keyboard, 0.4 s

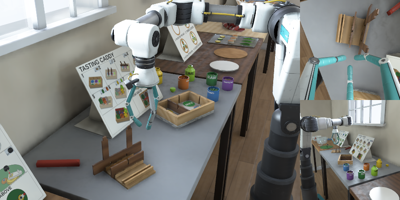R -14 549 945, 0 100 0, -40 0 92, 26, tips 0 -19 199, 17 10 199, -17 10 199. Base. Camera 693, 0 44 90, 100 0 0

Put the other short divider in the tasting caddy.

> a30 f37 s28 q12 x1
